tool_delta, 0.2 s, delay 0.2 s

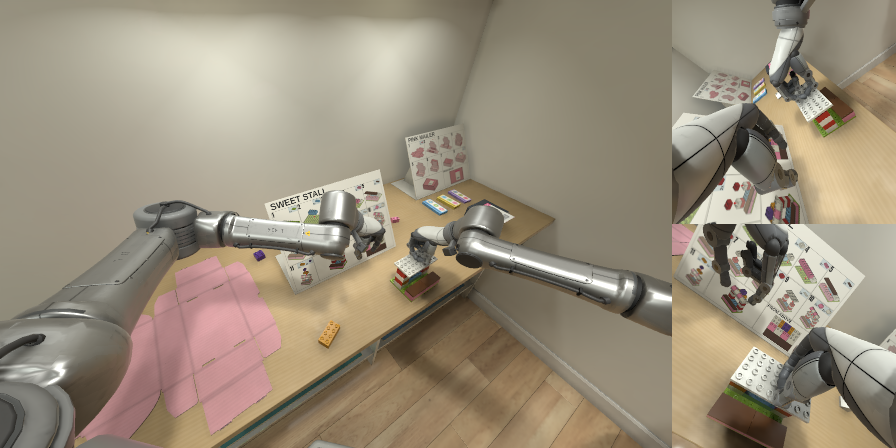R 254 544 478, -4 100 -2, -53 0 85, 0, tips 18 43 122, 20 55 123, 7 47 79, -11 43 70. L 91 501 468, -4 100 8, -81 1 -59, 21, tips 14 -25 134, 17 -77 136, 7 -47 80, -11 -43 71. Base. Head 9 40. Camera 643, 0 64 77, 100 0 0

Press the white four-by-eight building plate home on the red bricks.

R500496525500500500500t502518492i503483489m500500495r500501496 L500500500500500500499t500500500i500500500m500500501r500500500 B500500500
